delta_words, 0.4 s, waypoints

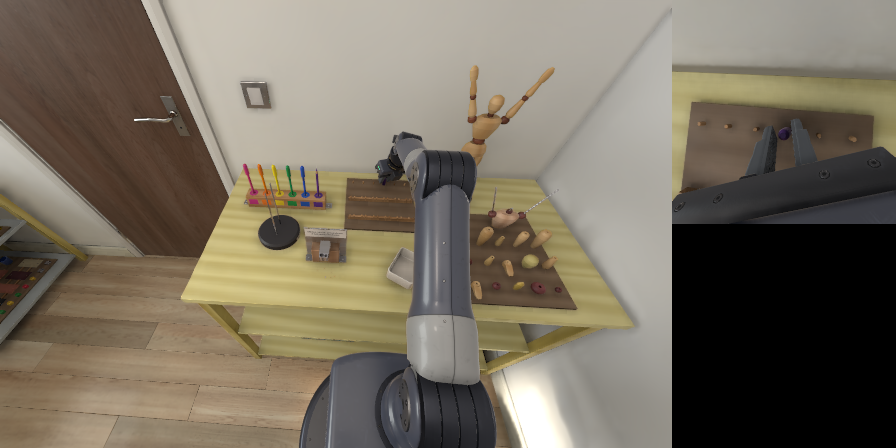R 187 627 751, -12 91 40, 96 0 29, 21. Base. Head 4 50. Camera 662, 0 77 64, 100 0 0

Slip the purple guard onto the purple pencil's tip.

R right 1 up 2 tipaway 0 close 13 B500500500 E500499
